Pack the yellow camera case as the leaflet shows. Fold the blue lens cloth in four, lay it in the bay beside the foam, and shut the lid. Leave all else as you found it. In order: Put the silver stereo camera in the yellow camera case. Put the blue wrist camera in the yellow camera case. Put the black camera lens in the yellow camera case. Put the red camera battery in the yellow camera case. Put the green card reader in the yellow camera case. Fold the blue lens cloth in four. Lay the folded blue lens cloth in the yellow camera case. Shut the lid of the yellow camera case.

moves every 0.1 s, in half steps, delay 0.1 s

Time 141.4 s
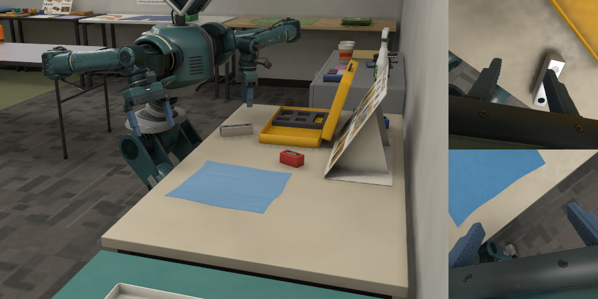C521 R447622589527593474431500428110e367583639 L516635706499600500523500403056e562575766

L445518427
L461522446
L477520468
L491512486
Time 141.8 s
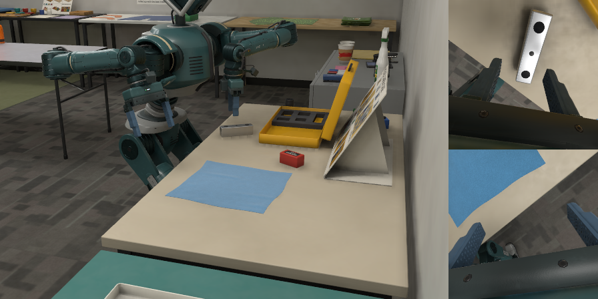C521 R447623589527593474431500428110e367583639 L503639691500600501523501403056e555576745

hold
hold
hold
L511512500
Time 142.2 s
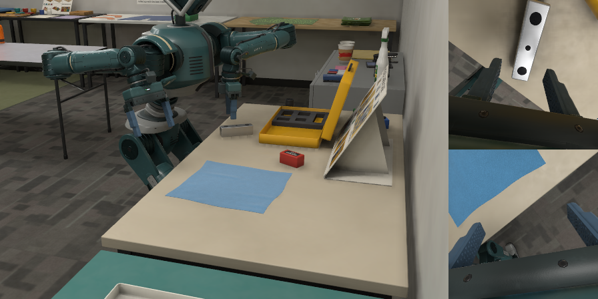C521 R447622589527593474431500428110e367583639 L502641689500600500523500403056e554577743

L520524501
L522538502
L520548503
L511546502
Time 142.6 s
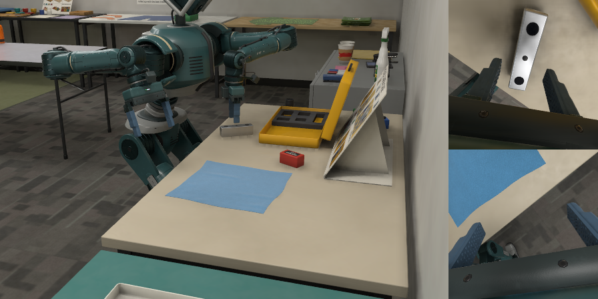C521 R447622589527593474431500428110e367583639 L505645689500600500522500403056e556580745

L504536500
L500520500
hold
hold
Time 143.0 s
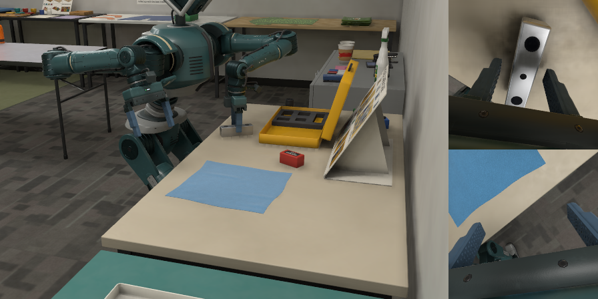C521 R447622589527593474431500428110e367583639 L507653689500600500522500403056e556584745

L500500500500500500460
L500500500500500500460
L500500500500500500460
L500500500500500500460
L500500500500500500462
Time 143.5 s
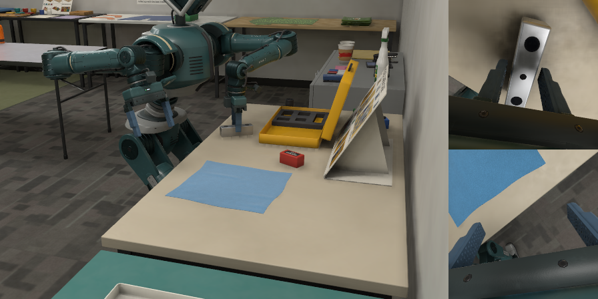C521 R447622589527593474431500428110e367583639 L507653689500600500522500403038e556584745

hold
L500498500
L500488500
L500474500
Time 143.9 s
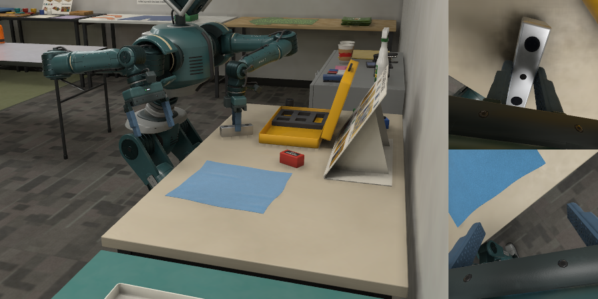C521 R447622589527593474431500428110e367583639 L507653689500600500522500403029e556584745

L500458500e500470504
L500446500
L500452500
L500468500
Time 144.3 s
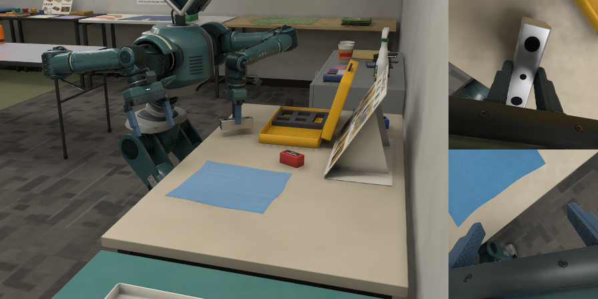C521 R447622589527593474431500428110e367583639 L507645690500600500523500403029e556579746

L500484500
hold
hold
L508490505500494500500
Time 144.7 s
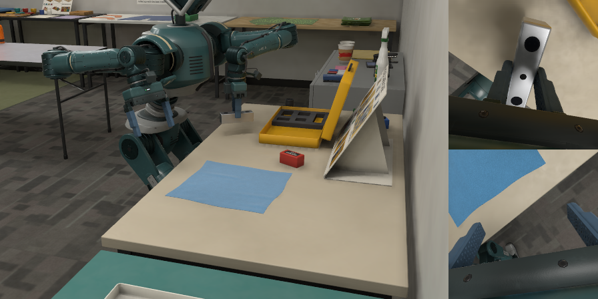C521 R447622589527593474431500428110e367583639 L507641690500600500522500403029e556577746

L518480515500486500500
L531468527499478498500
L545462534501470497500
L568468539502466499500
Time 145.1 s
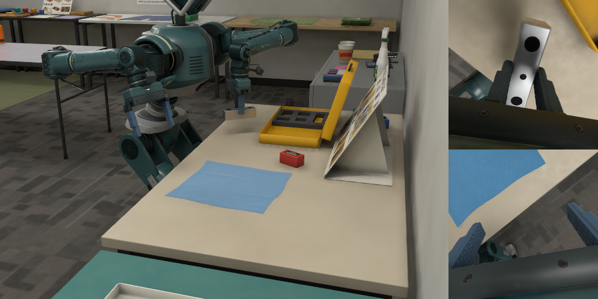C521 R447623589527593474431500428110e367583639 L511637693500600500532499405029e558575751

L585484539500464500500
L595498537500462500500e516498582
L601506535500464500500
L602508532500464500500
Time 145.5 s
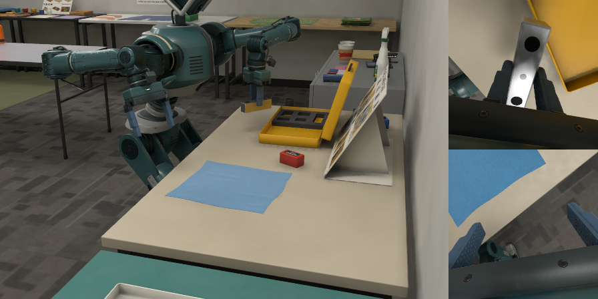C521 R447622589527593474431500428110e367583639 L528633701501600500556500417029e562573768

L602510534502464499500
L604508534502464499500
L604504532500464500500
L602500532499464498500
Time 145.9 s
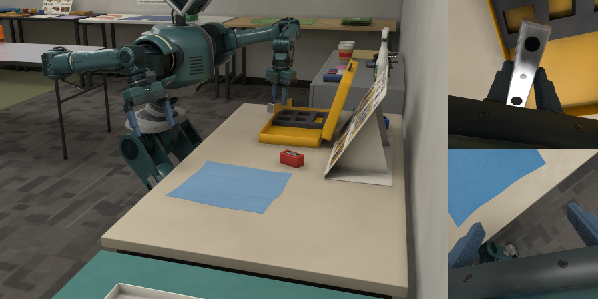C521 R447622589527593474431500428110e367583639 L551634708500600500576500436029e563576782

L600496533499464498500e497500531
L595496531500464500500e496496525
L584500526500468500500
L561508520501476497500
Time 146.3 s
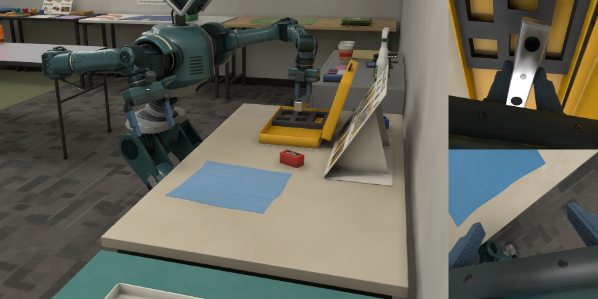C521 R447622589527593474431500428110e367583639 L573634715500600500591500459029e563577790

L536516512501486497500
L517512504499494498500
hold
hold
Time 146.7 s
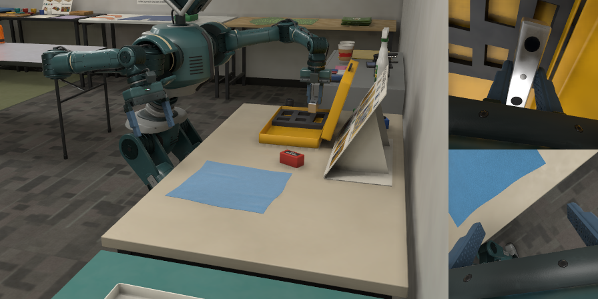C521 R447622589527593474431500428110e367583639 L582637718500600500596500470029e563579791

hold
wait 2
L497498499
hold
hold
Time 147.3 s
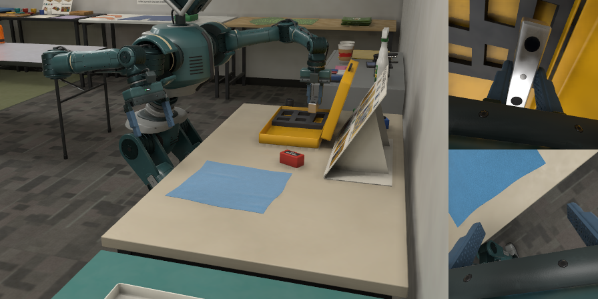C521 R447622589527593474431500428110e367583639 L582637718501600500596499470029e563579791

hold
L507500506501500497500
L515502511500500494500
L524508519500500487500
L528516524498500484500
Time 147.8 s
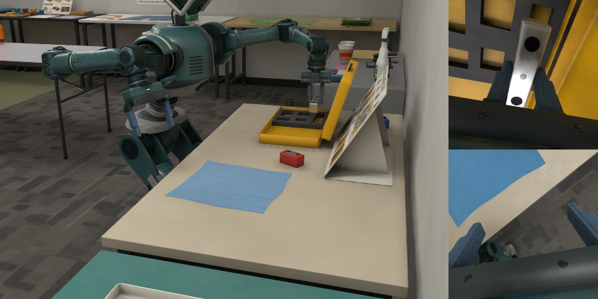C521 R447622589527593474431500428110e367583639 L585637720506600500595494470029e562579793

L522526518500498489500
L510530509500500496500
L503526503
L500518500499500498500
